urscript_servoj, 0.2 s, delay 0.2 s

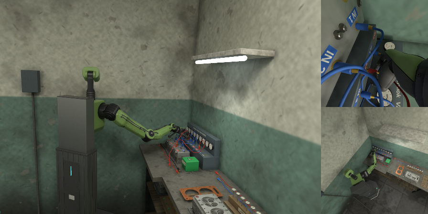R joints 35 41 57 -36 -32, 628 -653 929, 13 -85 -51, 99 11 6, 0, tips 16 36 106, 18 58 108, 7 45 63, -10 43 56. Torso joints 667. Base. Camera -1244 -980 1513, 94 31 -16, 32 -94 5
servoj([0.6091, 0.7147, 1.0018, -0.6299, -0.5589])
rq_move(255)
set_thumb([0.016, 0.036, 0.106])
set_index([0.018, 0.058, 0.108])
set_middle([0.007, 0.045, 0.063])
set_ring([-0.010, 0.043, 0.056])
set_torso([0.667])
set_base([0.000, 0.000, 0.0000])

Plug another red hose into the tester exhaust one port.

servoj([0.5679, 0.7141, 0.9490, -0.4911, -0.4808])
set_thumb([0.022, 0.062, 0.087])
set_index([0.025, 0.031, 0.087])
set_middle([0.007, 0.046, 0.062])
set_base([0.000, 0.000, 0.0001])
